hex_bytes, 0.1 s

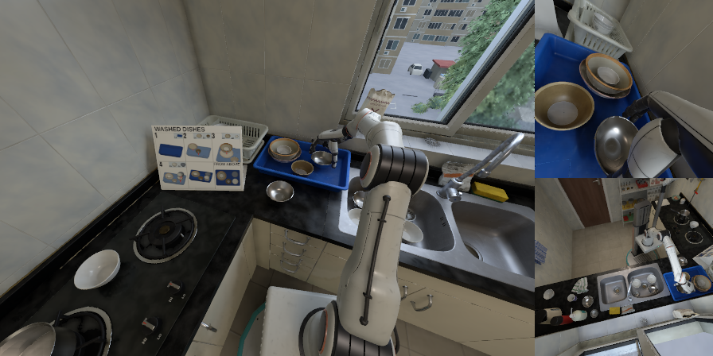R 298 602 753, 0 100 0, -57 0 82, 132, tips 22 -9 176, 33 143 178, 8 144 178, -14 57 94, -30 55 85. Base. Camera 1480, 0 71 70, 100 0 0

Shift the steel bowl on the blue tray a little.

8008008008008008001B280180D7FF7FF7EA8028007EE800800800800800800800800800800
